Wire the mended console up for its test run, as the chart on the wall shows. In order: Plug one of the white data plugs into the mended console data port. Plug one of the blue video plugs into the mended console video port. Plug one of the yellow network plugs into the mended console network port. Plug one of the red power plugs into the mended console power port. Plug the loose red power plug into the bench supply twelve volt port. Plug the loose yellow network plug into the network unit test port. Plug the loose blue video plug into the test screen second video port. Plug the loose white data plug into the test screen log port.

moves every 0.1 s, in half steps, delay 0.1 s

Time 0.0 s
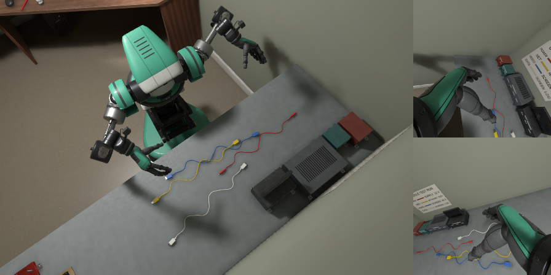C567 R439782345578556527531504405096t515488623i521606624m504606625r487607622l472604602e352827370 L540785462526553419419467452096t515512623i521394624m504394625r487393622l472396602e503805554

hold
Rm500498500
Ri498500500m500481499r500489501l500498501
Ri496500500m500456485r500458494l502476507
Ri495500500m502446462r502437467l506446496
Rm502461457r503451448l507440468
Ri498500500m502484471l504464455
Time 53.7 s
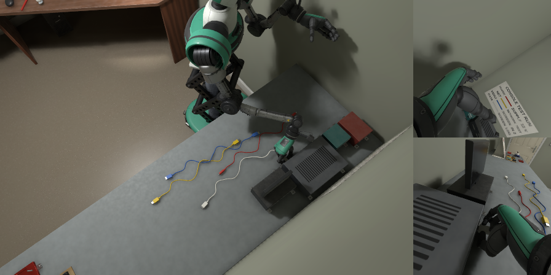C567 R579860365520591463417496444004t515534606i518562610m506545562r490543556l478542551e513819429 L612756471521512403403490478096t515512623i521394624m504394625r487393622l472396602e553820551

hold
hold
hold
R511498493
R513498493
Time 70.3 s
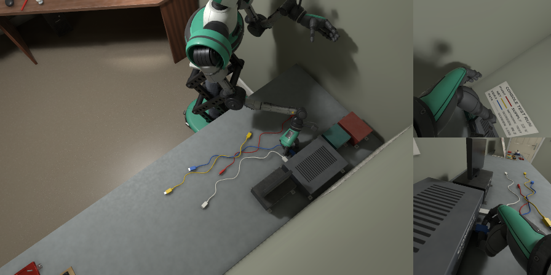C567 R588861375524587458417496444005t517532606i518560608m506545562r489543556l478542551e517818435 L612756471521512403403490478096t515512623i521394624m504394625r487393622l472396602e553820551

hold
R504498498t503514493i504483489m500500501
R506498496t504522487i506477483
R510498495t504523486i506476482
R513496493
R513496493i506475482
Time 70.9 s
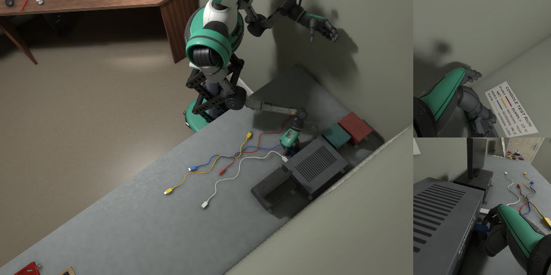C567 R588861374523588458417495444005t517533606i518560608m506545563r489543556l478542551e518818435 L612756471521512403403490478096t515512623i521394624m504394625r487393622l472396602e553820551

R511496493m500500499
hold
hold
hold
hold
hold
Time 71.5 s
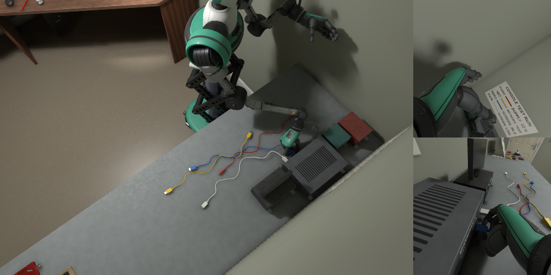C567 R589861374524588458417496444005t517533607i518560608m506545562r489543556l478542551e518818434 L612756471521512403403490478096t515512623i521394624m504394625r487393622l472396602e553820551

R513496493
R517496491
R521494487
R523494486
Rt505523485i506475482
R515496491
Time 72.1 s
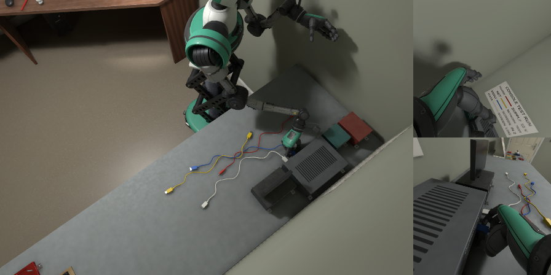C567 R590861373523588458417495445005t516533606i518561609m506545562r489543556l478542551e520817434 L612756471521512403403490478096t515512623i521394624m504394625r487393622l472396602e553820551

hold
hold
R515496493
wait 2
R510496497
R504498498
R502498500
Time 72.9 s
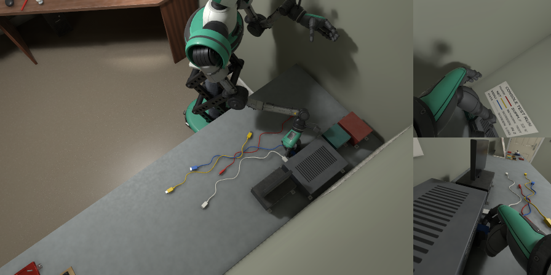C567 R590861373524587458417496444005t516533606i518561609m506545562r489543556l478542551e520817434 L612756471521512403403490478096t515512623i521394624m504394625r487393622l472396602e553820551

R498500502
hold
hold
Rt503522486i505476483
Rt503518489i505479487m500501499r500500499l500500499
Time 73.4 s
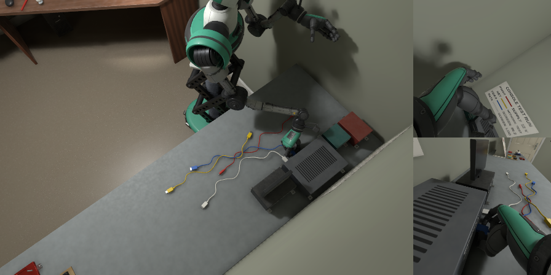C567 R590861373524587458417496444005t517533607i518561609m506545562r489543556l478542551e519817434 L613756470521512403403490478096t515512623i521394624m504394625r487393622l472396602e553820551

Rt502514492i503483490r500501498l500501499
Rt501510495i502488494r500501499l500500499
R502500500t501503498i501495498m500499500r500500501l500500501
R504500498t500499500i499500500m500499501
Rt500499500i500501500
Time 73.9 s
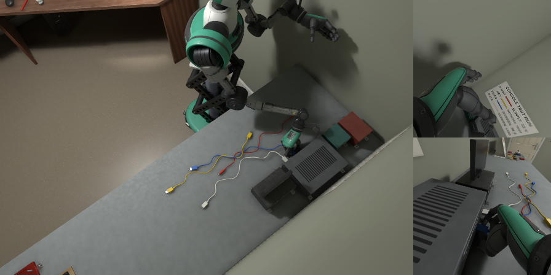C567 R590861373524587458417496444005t516532607i518561609m506545562r490543556l477542551e519817434 L612756470521512403403490478096t515512623i521394624m504394625r487393622l472396602e553820551

Rt500498500i500502500
R502500498t500497500i500502499
R500496500t500494501i500506499m500500502r500499501l501499501
R493480508t500491501i499510498m500499506r500499502l501499503
R487462517t500495500i499507499r500497504l501498505
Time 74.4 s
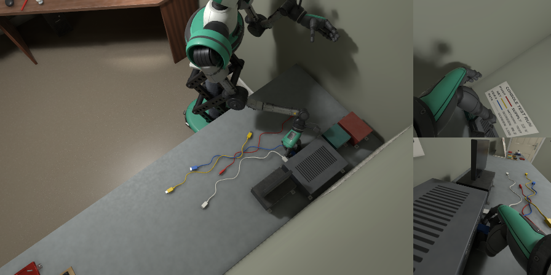C567 R590860373524587458417496444014t516527607i518567609m506544564r490543557l478541552e519817434 L613756470521512403403490478096t515512623i521394624m504394625r487393622l472396602e553820551

R478448525500494500500i499502499m500500506r501497504l500499503e466518500
R468444526500484500500i500499500m500500506r500499505l501498503
R457454519500466500500r500500504l501499503
R447466512500450500500m500500503r500501503l501499503
R441478506500440500500r500500502
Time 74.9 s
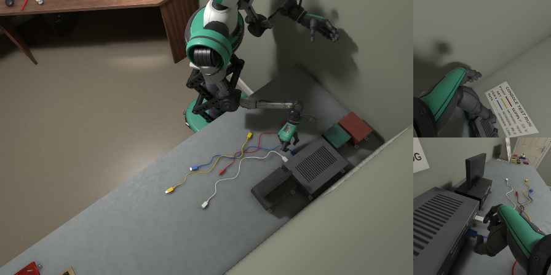C567 R584849378529587461425496434019t516523607i517571608m506544573r490540563l479539557e508822434 L613756470521512403403490478096t515512623i521394624m504394625r487393622l472396602e553820551

R442482504500438500500r500500502l500500501e366506467
R444484502502440498500e366490463
R446486502502440498500
R448490502500438500500
R446492504500438500500
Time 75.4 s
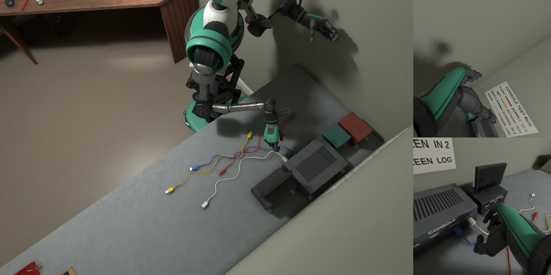C567 R569844381546588486475498403019t516523607i517571608m506544574r490540566l478539559e467821425 L613756470520512403403490478096t515512623i521394624m504394625r487393622l472396602e553820551

R445496506500440500500
R445500508502440498500e384422470
R445506508502440498500e394408467
R445510508502440500500
R445514508500440500500
